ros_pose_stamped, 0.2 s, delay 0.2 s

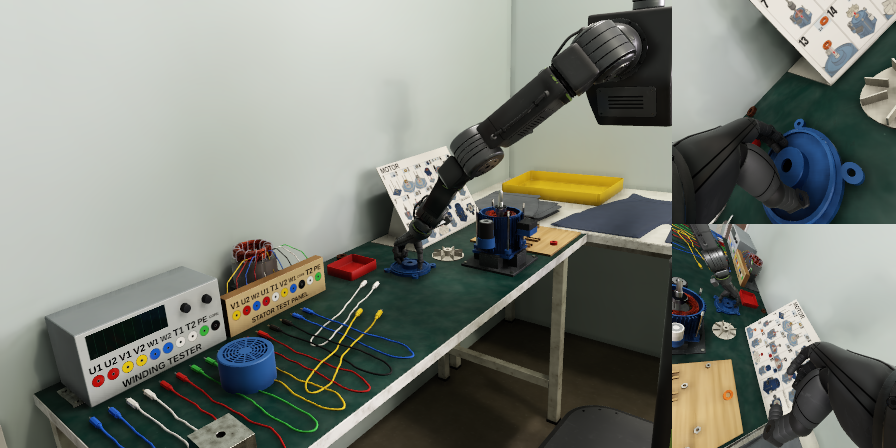R 508 -316 321, 0 1 -100, 75 66 0, 27, tips 13 12 91, 13 66 92, 5 36 62, -8 34 55, -17 33 50. L 589 174 25, 0 0 -100, -100 6 0, 59, tips 13 -3 104, 20 -76 106, 5 -75 105, -9 -34 56, -18 -33 50. Base. Camera -338 1377 627, 68 -67 -29, -72 -69 -8
right_pose: {position: {x: 0.5078, y: -0.3157, z: 0.3214}, orientation: {x: -0.414, y: -0.910, z: -0.002, w: 0.002}}
right_gripper: {position: 0.0270}
right_thumb: {thumb_x: 0.0127, thumb_y: 0.0117, thumb_z: 0.0910}
right_index: {index_x: 0.0130, index_y: 0.0663, index_z: 0.0920}
right_middle: {middle_x: 0.0052, middle_y: 0.0363, middle_z: 0.0620}
right_ring: {ring_x: -0.0080, ring_y: 0.0343, ring_z: 0.0552}
right_little: {little_x: -0.0174, little_y: 0.0328, little_z: 0.0498}
left_pose: {position: {x: 0.5895, y: 0.1738, z: 0.0248}, orientation: {x: -0.685, y: 0.729, z: -0.001, w: 0.001}}
left_gripper: {position: 0.0595}
left_thumb: {thumb_x: 0.0127, thumb_y: -0.0034, thumb_z: 0.1045}
left_index: {index_x: 0.0196, index_y: -0.0757, index_z: 0.1055}
left_middle: {middle_x: 0.0053, middle_y: -0.0752, middle_z: 0.1050}
left_ring: {ring_x: -0.0086, ring_y: -0.0336, ring_z: 0.0556}
left_little: {little_x: -0.0183, little_y: -0.0329, little_z: 0.0504}
base: {forward: 0.0000, left: 0.0000, turn_left: 0.000}

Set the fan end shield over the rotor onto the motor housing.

right_pose: {position: {x: 0.5079, y: -0.3156, z: 0.3213}, orientation: {x: -0.414, y: -0.910, z: -0.002, w: 0.002}}
right_gripper: {position: 0.0272}
right_thumb: {thumb_x: 0.0127, thumb_y: 0.0109, thumb_z: 0.0910}
right_index: {index_x: 0.0130, index_y: 0.0662, index_z: 0.0919}
right_middle: {middle_x: 0.0052, middle_y: 0.0363, middle_z: 0.0621}
right_ring: {ring_x: -0.0081, ring_y: 0.0343, ring_z: 0.0553}
right_little: {little_x: -0.0172, little_y: 0.0329, little_z: 0.0499}
left_pose: {position: {x: 0.5898, y: 0.1742, z: 0.0247}, orientation: {x: -0.685, y: 0.728, z: -0.001, w: 0.002}}
left_gripper: {position: 0.0492}
left_thumb: {thumb_x: 0.0127, thumb_y: -0.0084, thumb_z: 0.1045}
left_index: {index_x: 0.0196, index_y: -0.0717, index_z: 0.1055}
left_middle: {middle_x: 0.0053, middle_y: -0.0702, middle_z: 0.1050}
left_ring: {ring_x: -0.0089, ring_y: -0.0337, ring_z: 0.0551}
left_little: {little_x: -0.0181, little_y: -0.0329, little_z: 0.0504}
base: {forward: 0.0000, left: 0.0002, turn_left: 0.000}
